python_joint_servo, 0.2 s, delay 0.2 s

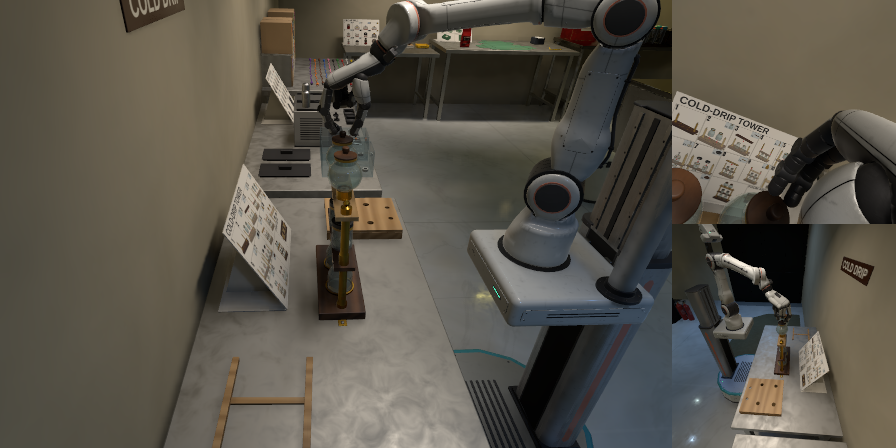R joints 32 -9 111 -2 49 -31, 526 -235 474, 0 0 -100, 94 -34 0, 30, tips 21 41 177, 33 92 178, 9 92 178, -14 57 89, -31 56 81. Torso joints 553. Base. Camera 622 829 840, -7 -85 -53, -100 6 3
arm.servo_j([0.560, -0.160, 1.931, -0.039, 0.863, -0.535])
arm.gripper.move(0.030)
arm.move_thumb(0.021, 0.041, 0.177)
arm.move_index(0.033, 0.092, 0.178)
arm.move_middle(0.009, 0.092, 0.178)
arm.move_ring(-0.014, 0.057, 0.089)
arm.move_little(-0.031, 0.056, 0.081)
torso.move(0.553)
base.move(0.000, 0.000, 0.000)

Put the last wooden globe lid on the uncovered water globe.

arm.servo_j([0.567, -0.255, 1.937, -0.081, 0.968, -0.552])
arm.gripper.move(0.047)
arm.move_thumb(0.021, 0.030, 0.177)
arm.move_index(0.033, 0.103, 0.178)
arm.move_middle(0.009, 0.104, 0.178)
arm.move_ring(-0.014, 0.057, 0.093)
arm.move_little(-0.030, 0.056, 0.084)
